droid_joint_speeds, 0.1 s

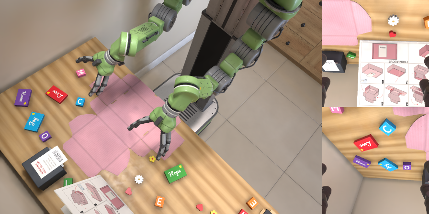R joints -16 -8 78 48 7 -112 -31, 622 -172 209, 49 -38 -78, 32 92 -24, 126, tips 18 -74 147, 18 74 147, -18 74 147, -18 -74 147. L joints -1 5 46 84 42 -123 -46, 639 190 233, 59 0 -81, 0 100 0, 126, tips 18 74 147, 18 -74 147, -18 -74 147, -18 74 147. Torso joints 725. Base. Camera 909 369 1140, -39 -24 -89, -71 70 13

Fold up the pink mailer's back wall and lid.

[-0.02, -0.07, -0.10, 0.03, -0.09, 0.16, 0.00, 0.13, 0.000, 0.034, 0.001, 0.000, -0.038, 0.001, 0.000, -0.037, 0.001, 0.000, 0.038, 0.001, -0.09, -0.12, -0.15, 0.12, -0.29, 0.22, -0.15, 0.13, 0.000, -0.034, 0.001, 0.000, 0.034, 0.001, 0.000, 0.034, 0.001, 0.000, -0.034, 0.001, 0.017, 0.000, 0.000, 0.00]
